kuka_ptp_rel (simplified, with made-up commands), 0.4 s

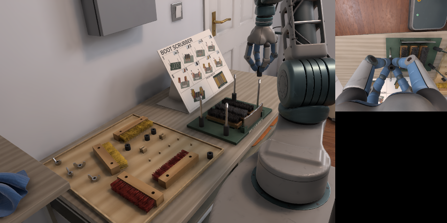R joints 80 -24 28 82 -1 70 -96, 340 -519 198, 0 1 -100, 74 67 1, 14, tips 0 -15 157, 16 0 157, 0 18 157, -17 0 157. Torso joints 579. Base. Camera -45 499 584, 58 -67 -47, -78 -62 -8

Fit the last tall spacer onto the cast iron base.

PTP_REL {A1 0.00, A2 0.06, A3 0.62, A4 0.27, A5 0.01, A6 -0.88, A7 -0.08}
GRIP(0.5)
SET_thumb({thumb_x 0.0, thumb_y -3.9, thumb_z 1.8})
SET_index({index_x 5.9, index_y 0.0, index_z 3.9})
SET_middle({middle_x 0.0, middle_y 5.0, middle_z 3.0})
SET_ring({ring_x -5.2, ring_y 0.0, ring_z 3.1})
